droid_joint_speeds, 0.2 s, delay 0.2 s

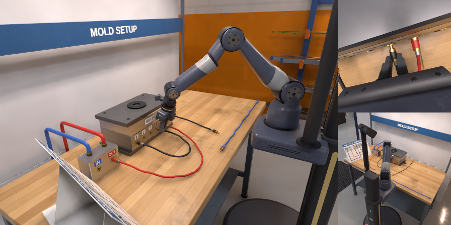R joints -31 55 72 -14 40 41, 582 274 59, 29 -1 -96, -1 -100 1, 15. Torso joints 588. Base. Camera -2 1139 588, 49 -78 -39, -85 -52 -3

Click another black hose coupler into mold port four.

[0.02, 0.04, -0.08, 0.02, 0.04, -0.04, 1.00, 0.000, 0.000, 0.000, 0.00]
